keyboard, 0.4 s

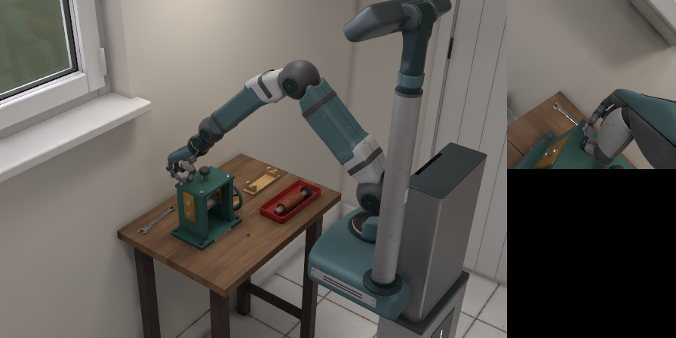R -217 1073 1693, 0 100 0, -83 0 56, 2, tips 18 34 106, 18 58 108, 7 45 63. Base. Camera 1266, 0 52 85, 100 0 0

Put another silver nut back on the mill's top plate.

> f7 k1 e2 j1 x2 thumb -1 0 0 index 0 -1 -1
